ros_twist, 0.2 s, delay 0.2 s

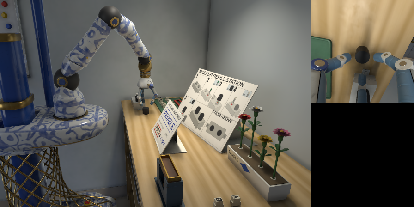R 444 168 67, 0 -1 -100, -95 30 0, 52, tips 0 -34 147, 29 17 147, -29 17 147. Base. Camera 267 -1120 488, 17 93 -31, 98 -18 0

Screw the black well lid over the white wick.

twist: {linear: {x: -0.006, y: -0.002, z: -0.093}, angular: {x: 0.00, y: 0.00, z: 0.00}}
gripper: {position: 0.052}
thumb: {thumb_x: 0.000, thumb_y: 0.000, thumb_z: 0.000}
index: {index_x: 0.000, index_y: 0.000, index_z: 0.000}
middle: {middle_x: 0.000, middle_y: 0.000, middle_z: 0.000}
cmd_vel: {linear: {x: 0.000, y: 0.000}, angular: {z: 0.00}}
